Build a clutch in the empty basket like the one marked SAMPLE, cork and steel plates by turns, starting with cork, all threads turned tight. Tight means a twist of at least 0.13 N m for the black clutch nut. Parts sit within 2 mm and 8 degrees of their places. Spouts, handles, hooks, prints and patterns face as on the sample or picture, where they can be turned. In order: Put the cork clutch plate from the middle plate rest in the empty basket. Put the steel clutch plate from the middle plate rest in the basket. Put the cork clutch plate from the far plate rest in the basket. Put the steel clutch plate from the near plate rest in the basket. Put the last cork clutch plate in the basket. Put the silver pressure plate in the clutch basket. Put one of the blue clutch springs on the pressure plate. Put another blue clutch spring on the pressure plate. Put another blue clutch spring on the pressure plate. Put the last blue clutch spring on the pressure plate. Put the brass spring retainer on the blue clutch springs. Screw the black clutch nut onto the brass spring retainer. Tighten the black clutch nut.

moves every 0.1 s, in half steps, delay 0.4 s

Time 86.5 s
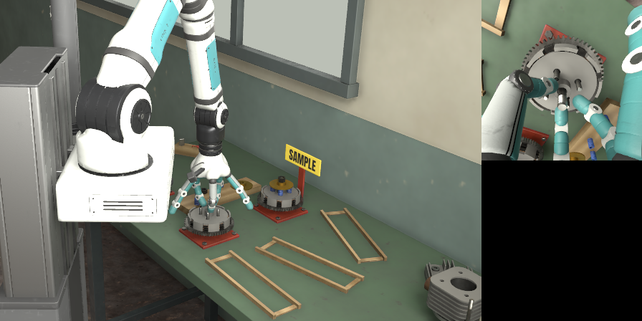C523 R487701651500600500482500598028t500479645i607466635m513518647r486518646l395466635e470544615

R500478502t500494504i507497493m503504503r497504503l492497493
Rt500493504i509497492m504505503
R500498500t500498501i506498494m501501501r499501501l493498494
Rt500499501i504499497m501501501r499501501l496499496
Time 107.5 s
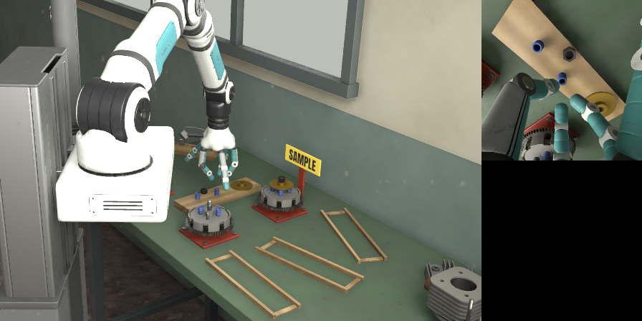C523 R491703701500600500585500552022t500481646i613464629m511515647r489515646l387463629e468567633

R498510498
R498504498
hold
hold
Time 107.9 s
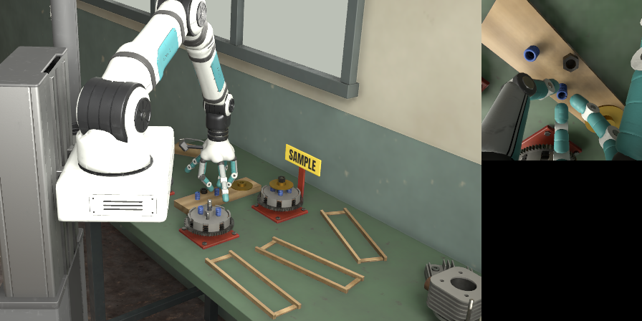C523 R491712701500600500585500552022t500481646i613464629m511515647r489515646l387463629e469573636

hold
Rt500503500m497497500r502498500
Rt500505500m497495500r503496500
Rm496495499
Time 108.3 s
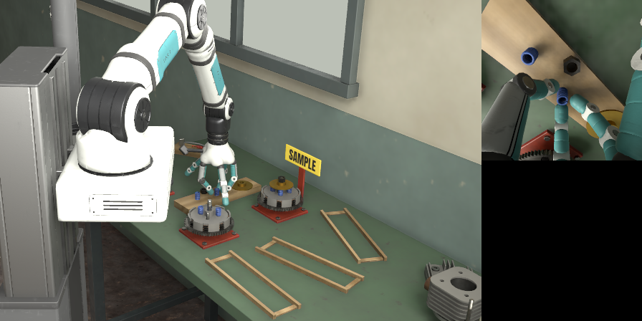C523 R491714701500600500585500552022t500481646i613464629m511515647r489515646l387463629e469575636

Rt500505500m496495499r503496500
Rt500505500m496495500r503496500
Rt500501499m499499499r501499499
Rt500504497i498500502m498496497r503497497l502501502
Rt500507495i494502505m496494495r504495496l506502505
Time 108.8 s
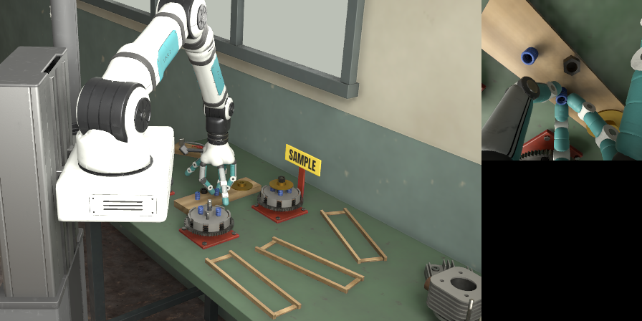C523 R491714701500600500585500552013t500486647i613464629m508512647r491512647l387463629e469575636

R500490498m496495496
R500478498i494502505r503496497l506502505
R499456494500504500500t500506497i494502505l506502505
R498434486500508500500i494502505l506502505
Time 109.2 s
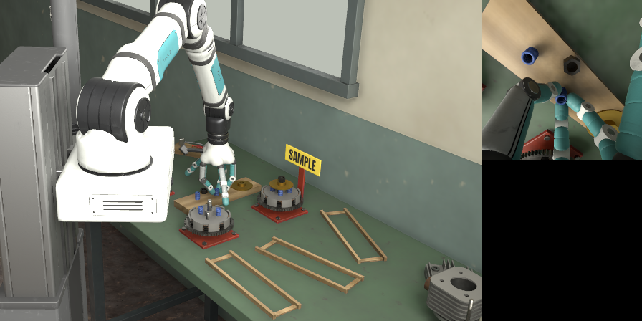C523 R490714701500600500585500552011t500486647i612464630m508511647r492511646l388464630e469575636

R496418469500514500500i494502504l506502504
R495420445500518500500i494502504m497495497l506502504
R493430425500520500500i495502503l507502504
R493444410500520500500i494502503l507502504
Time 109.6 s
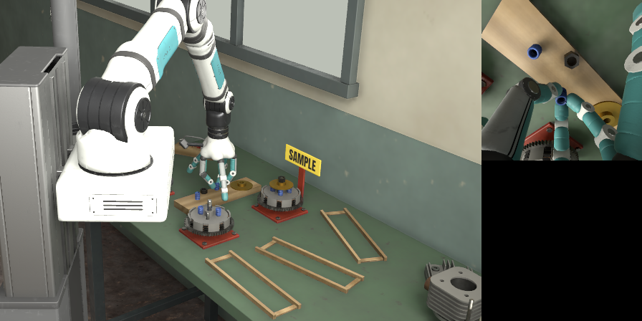C523 R491707700500600500586500551011t500487646i604466637m507511646r492511646l396466636e469571635

R492458404498522500500l507502504
R493472400498522500500i495501503l506502503
R492484402500520500500i495501502
R493496408500516500500
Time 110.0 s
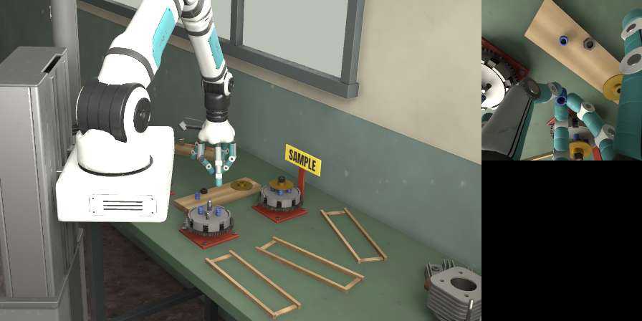C523 R490691687500600501592500538011t500487646i597469641m508510646r492511646l404469641e467554625

R495508427498512502500
R496522451498508502500
R497536473498506500500
R499546490
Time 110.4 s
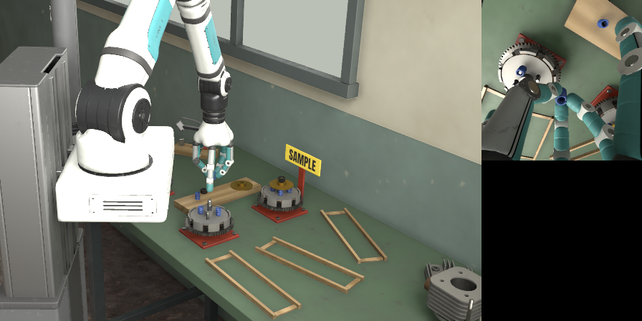C523 R488686666500600501597499524011t500487646i590470645m508510646r492511646l410471645e465541613

R499542496
R498528498
R498514498
R498504498
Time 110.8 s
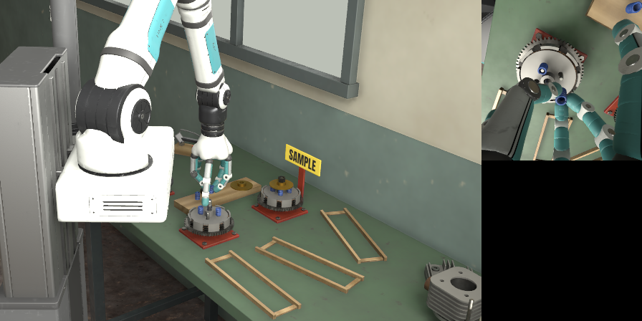C523 R488692657500600500598500518011t500487646i589471645m508510646r492511646l410471645e467540611

hold
hold
R500498498
R500500500
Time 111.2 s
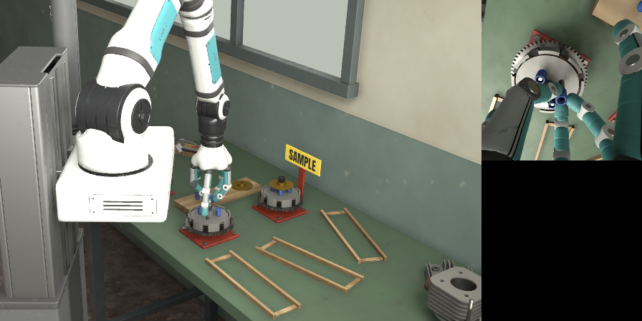C523 R487698657500600499598500518011t500487646i589471645m508510646r492511646l410471645e469544615

R502502500
R500506500
R500510498
R498510498
R498508498
R500508498
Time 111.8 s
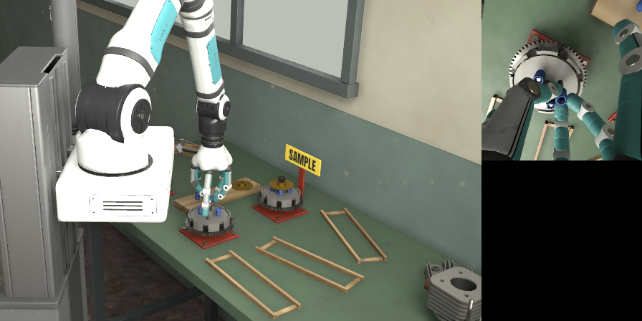C523 R488699657500600499598500518011t500487646i589471645m508510646r492511646l410471645e469545616

R500508498
R498508498
R498508498
R500508498
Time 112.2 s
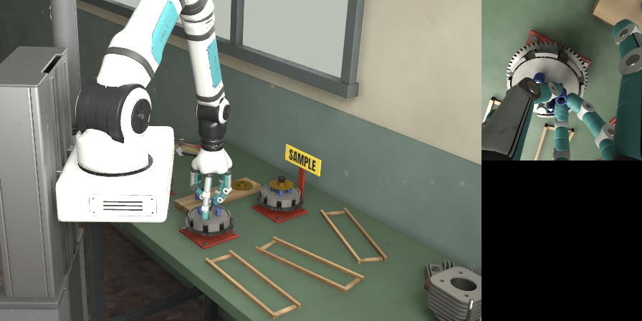C523 R488701657500600499598500518011t500487646i589471645m508510646r492511646l410471645e470546617

hold
hold
hold
Rt500504498m497497498r502498499
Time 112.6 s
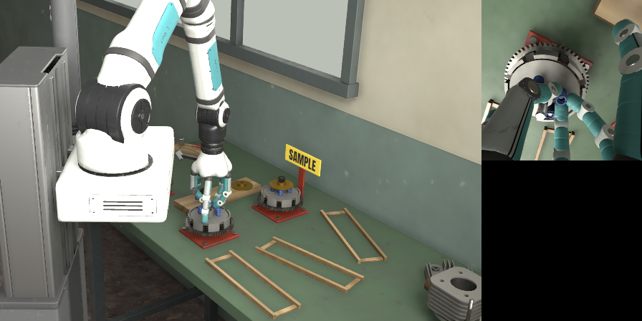C523 R488703657500600499598500518011t500487646i589471645m508510646r492511646l410471645e470548618

Rt500501500m499499500r501500500
Rt500499500m501500500r500501500
Rm501500500
Rt500499499m501501499r499501499
hold
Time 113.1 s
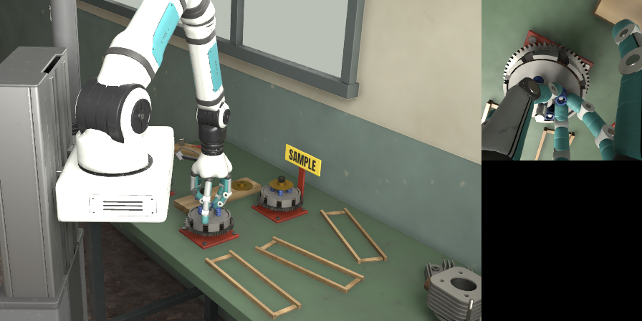C523 R488704657500600499598500518011t500487646i589471645m508510646r492511646l410471645e470548619

Rt500496500i502500499m502503500r498503500l498500499
Rm502503500r498502500
Ri506498497m502503500l494498497
Ri512496493m501502500r499501501l487495492
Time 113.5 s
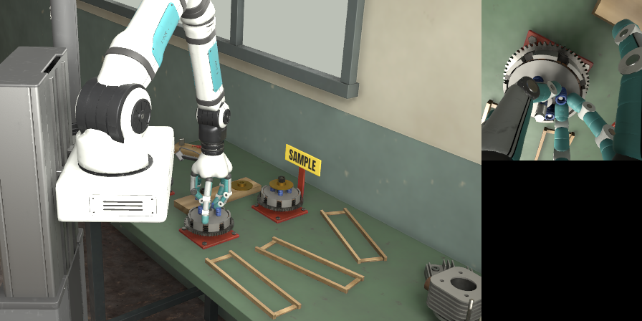C523 R488704657500600499598500518014t500485647i589471645m509511647r491512646l410471645e470548619

R498496498i513496492l485495490
R498484498i512496492l486495490
R498472500i509497493l491497493
R497462506500502500500i507498495l494498495
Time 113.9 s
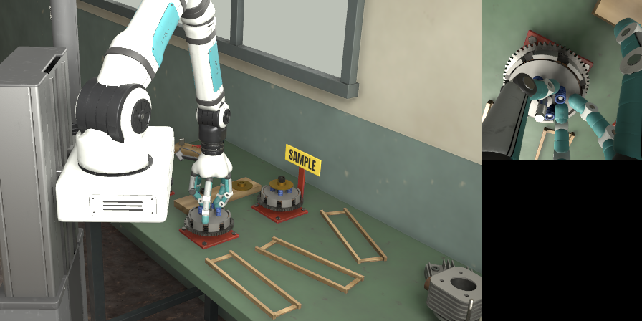C523 R488704657500600499598500518020t500481647i591470644m511514646r489514646l408470644e470548618

R494460519500506500500i506498496l496499497
R484470546500514500500i504499497
R477484572500524500500i502499498
R471494587500530500500
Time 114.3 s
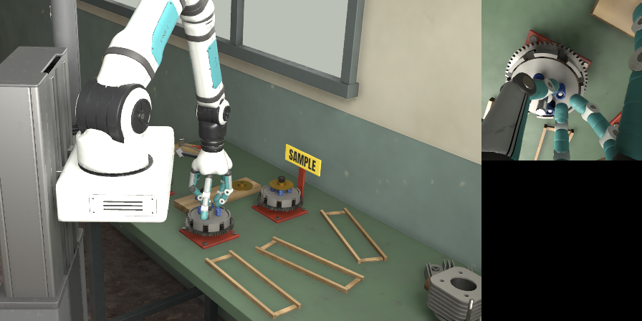C523 R488701657500600500598500518022t500481647i606466635m511515646r489515647l391465633e469546617

R470500593502532500500i503499497
R473508589502530500500
R476514578500526500500
R480518560500520500500
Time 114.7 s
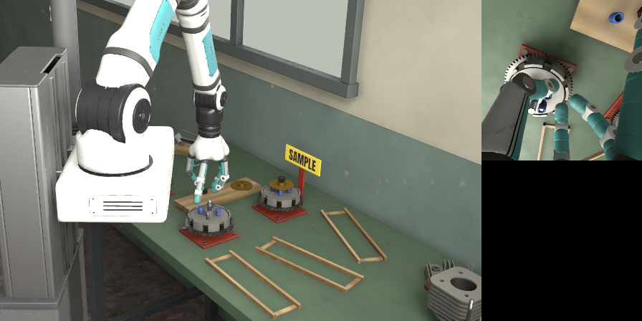C523 R485695667500600499600500507022t500481647i611464631m511515646r489515647l387463629e466545617

R485518542502514500500
R491516523502510500500
R497512510
R500506502502502500500
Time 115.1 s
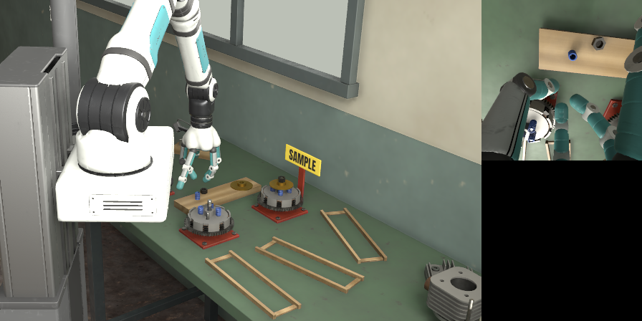C523 R479696687500600499599500484022t500481647i612464630m511515646r489515647l388464630e462553626

hold
hold
hold
R498510498
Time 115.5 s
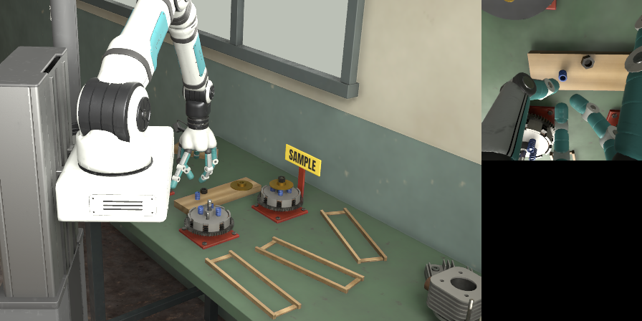C523 R477700693500600499597500477022t500481647i612464630m511515646r489515647l388464630e461559630

R498522498
R500534498
R500542498
R500540498
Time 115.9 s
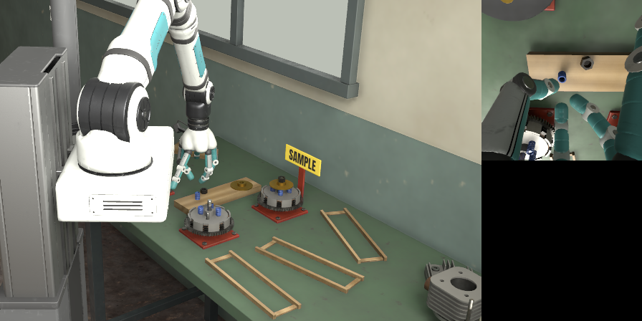C523 R477701693500600500597500476022t500481647i612464630m511515646r489515647l388464630e461559630

R500532498
R500520498
R498510498
R498504498
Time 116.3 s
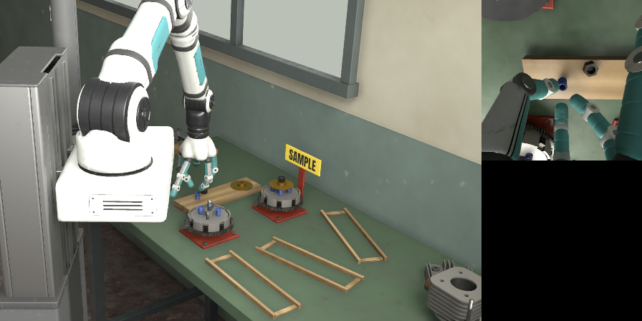C523 R477708693500600500597500476022t500481647i612464630m511515646r489515647l388464630e462564633

hold
R500498498
hold
Rt500502500i501500499m499499500r501498500
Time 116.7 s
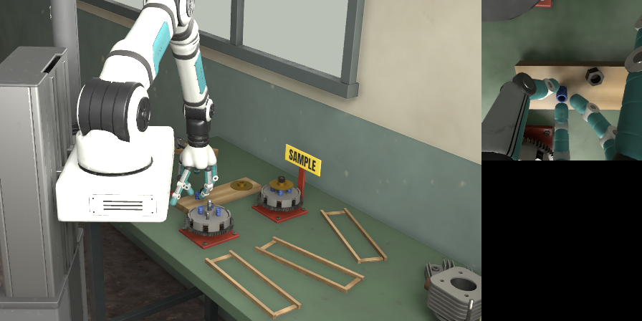C523 R477713693500600500597500476022t500481647i612464630m511515646r489515647l388464630e462568635

Rt500505500m497497500r503496500
Rt500505500r503496500
Rt500505500m497496500r504496500
Rt500505500i502499498m497496500r504495500
Rt500501499m500499500r501499499
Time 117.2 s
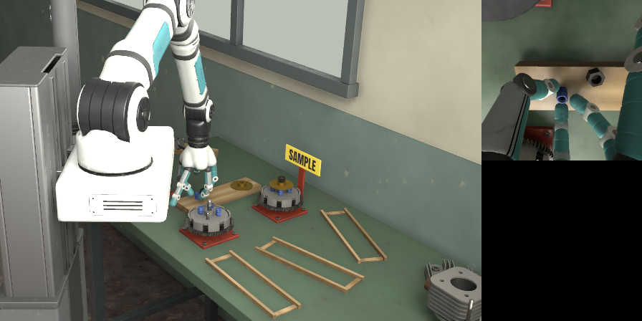C523 R477714693500600500597500476020t500482647i611464631m511515646r489514647l388464630e462568635

Rt500504497i501499499m498497498r502497497
Rt500507495i498501502m496495496r504494495l504501503
R498496498i494502505r504495496l507502506
R498484498i492503506
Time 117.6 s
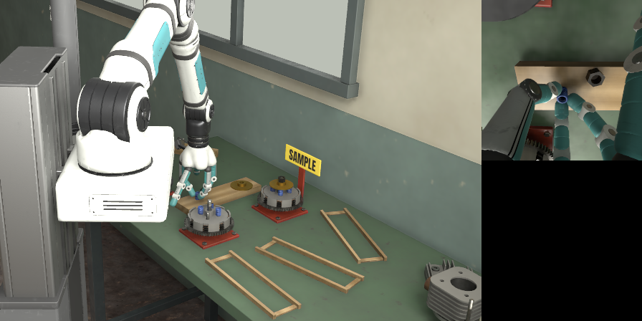C523 R477714693500600500597500476012t500487648i611464631m508512647r492511648l388464630e462568635

R501468496t500506497i493502505l506502505
R502442488500502500500i494502505l506502505
R504420472500506500500i494502504l506502505
R509416449500510500500i494502504l506502504
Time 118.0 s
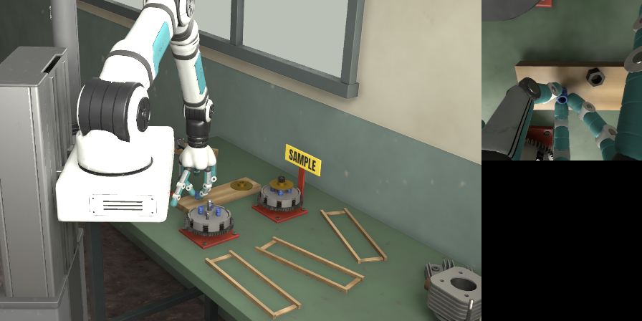C523 R477713693500600500597500476011t500487646i608465634m508511646r492511646l392465634e462568635

R513426427500510500500l503501502
R517440411500512500500i495502503
R518454404498512500500r503495498l502501501
R519468398498512500500
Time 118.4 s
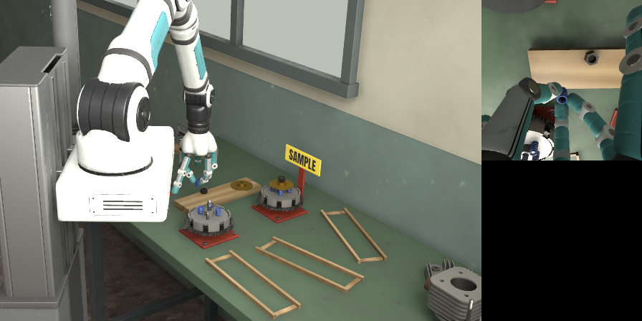C523 R477700689500600500596500473011t500487646i599468640m508511646r492511646l399467639e462558630

R519480396498512500500i497501501l503501502
R519490400498510500500r504495497l503501502
R518500409500508500500i498501501
R513514433500506500500i497501501l501500500
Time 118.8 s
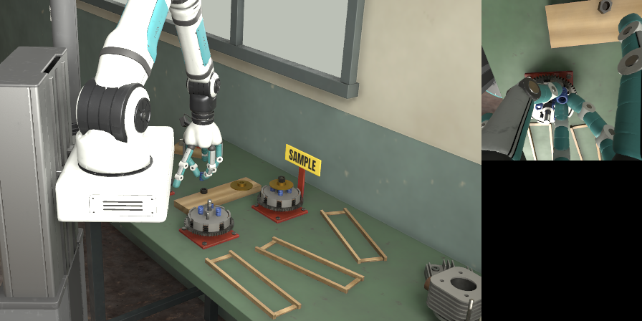C523 R481688670500600500594500465011t500487646i594470643m508511646r492511647l402468641e462542616

R508526455498504500500
R503542476498502500500l501500500
R501548492l503501501
R498538498
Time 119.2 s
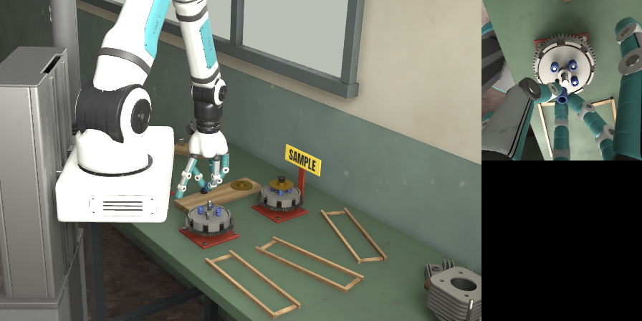C523 R485687649500600501591500458011t500487646i591471644m508511646r492510647l405469643e464535605

R498524498m496496497l504501502
R498510498
hold
hold
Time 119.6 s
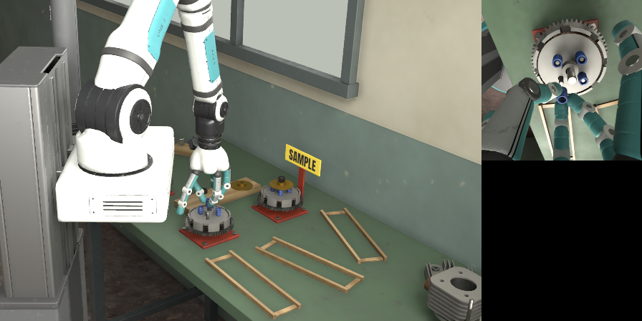C523 R486696645500600500590500457011t500487646i589472645m508511646r492510647l408470644e468539609

hold
R498500500
R498502500
R498506498
R500508498
R500510498
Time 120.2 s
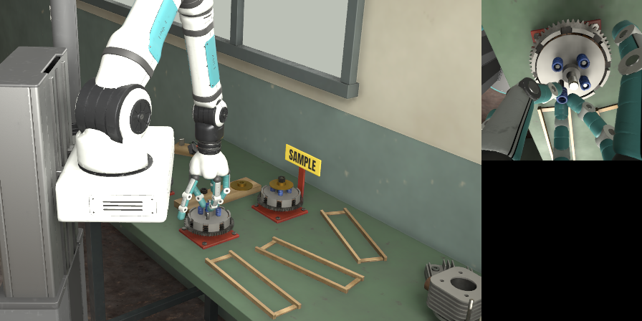C523 R486698645500600500590500457011t500487646i589472645m508511646r492510647l411471645e469541611

R498510498
R498508498
R500508498
R500508498
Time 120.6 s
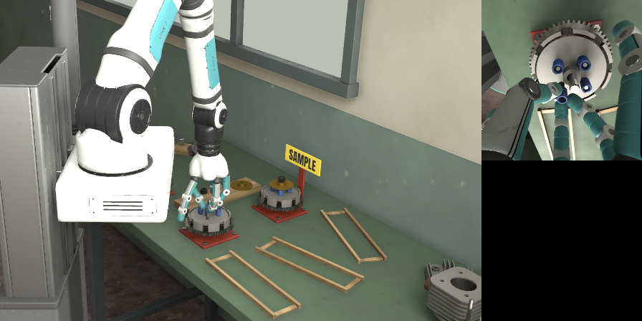C523 R486700645500600500590500457011t500487646i589472645m508511646r492510647l411471645e470542612

R498508498
R498506498
hold
hold
